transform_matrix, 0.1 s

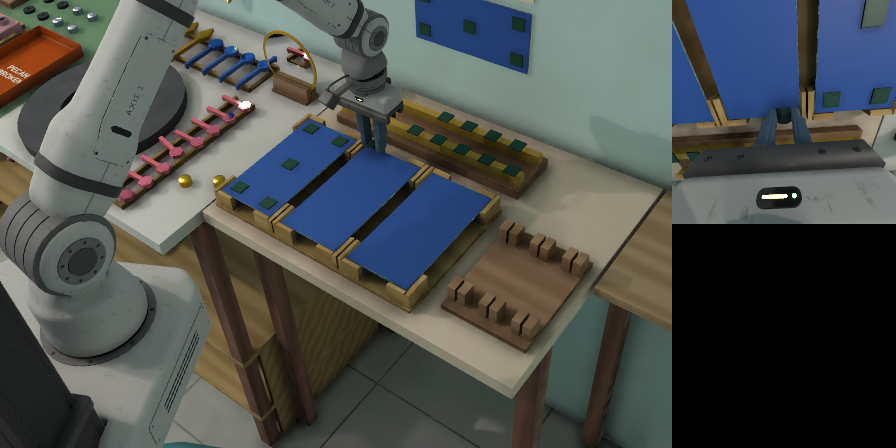R 537 -300 54, 0 -1 -100, 45 89 -1, 21. Base. Camera -527 -578 962, 67 23 -71, 22 -97 -11
matrix: -0.892 0.453 0.002 0.537 0.453 0.892 -0.011 -0.300 -0.007 -0.009 -1.000 0.054; gripper: 0.021
base: 0.000 0.000 0.000

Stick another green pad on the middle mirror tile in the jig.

matrix: -0.892 0.453 -0.001 0.527 0.453 0.892 -0.002 -0.295 0.000 -0.002 -1.000 0.042
